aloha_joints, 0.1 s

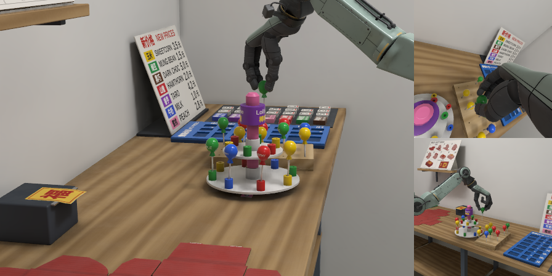R joints 18 22 103 -13 -90 18, 652 -217 1064, 1 0 -100, 77 -64 1, 19, tips 19 38 148, 31 75 150, 8 78 150, -13 51 67. Torso joints 777. Base. Camera 317 1330 1324, 28 -93 -24, -96 -29 -2
[0.317, 0.381, 1.802, -0.227, -1.563, 0.310, 0.17, 0.019, 0.038, 0.148, 0.031, 0.075, 0.150, 0.008, 0.078, 0.150, -0.013, 0.051, 0.067, 0.777, 0.000, 0.000, 0.000]

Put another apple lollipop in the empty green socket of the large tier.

[0.235, 0.297, 1.916, -0.336, -1.648, 0.451, 0.04, 0.020, 0.048, 0.145, 0.030, 0.070, 0.148, 0.008, 0.071, 0.147, -0.013, 0.050, 0.068, 0.777, 0.000, 0.000, 0.000]
